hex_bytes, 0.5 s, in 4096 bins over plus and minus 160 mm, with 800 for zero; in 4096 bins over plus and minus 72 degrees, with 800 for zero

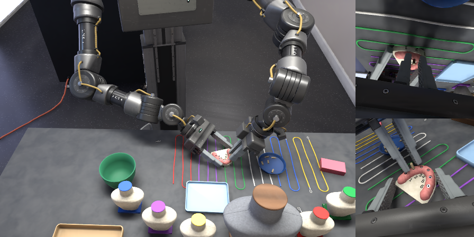R 132 741 602, 78 43 -46, -51 0 -86, 73. L 162 724 588, -48 88 -1, -10 -7 -99, 14. Camera 759, -1 69 72, 100 2 0

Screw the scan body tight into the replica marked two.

8008008018008008007267AC8048048069B07FDDF4
